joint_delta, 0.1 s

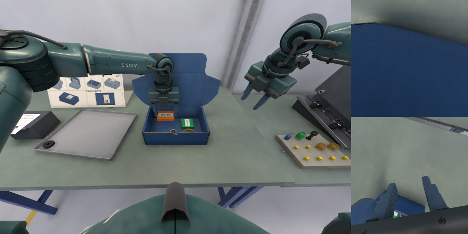R joints 125 58 -110 109 -81 85 -71, 465 -271 172, 25 -1 -97, -84 -50 -21, 43. L joints 109 13 -113 77 -67 77 -122, 514 43 73, 0 0 -100, 0 -100 0, 74. Torso joints 251. Base. Head 0 41. Camera 113 0 407, 75 0 -66, 0 -100 0

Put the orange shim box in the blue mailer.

R500500500500500499500500 L473499485506478468506494 B500500500 E500500
